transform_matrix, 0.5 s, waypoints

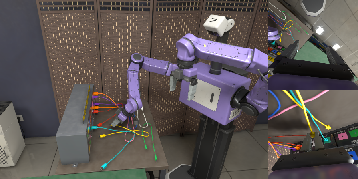R 543 -304 63, 37 -49 -79, 80 60 0, 16. L 417 75 409, 0 0 -100, 0 100 0, 94. Camera 1051 575 821, -53 -71 -46, -81 59 1
right matrix: -0.472 0.800 0.370 0.543 0.635 0.600 -0.487 -0.304 -0.612 0.005 -0.791 0.063; gripper: 0.016
left matrix: -1.000 0.000 0.000 0.417 0.000 1.000 0.000 0.075 0.000 0.000 -1.000 0.409; gripper: 0.094

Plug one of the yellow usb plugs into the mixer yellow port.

right matrix: -0.660 0.549 0.512 0.680 0.433 0.836 -0.337 -0.196 -0.613 0.000 -0.790 0.081; gripper: 0.000
left matrix: -1.000 0.000 0.000 0.417 0.000 1.000 -0.001 0.075 0.000 -0.001 -1.000 0.409
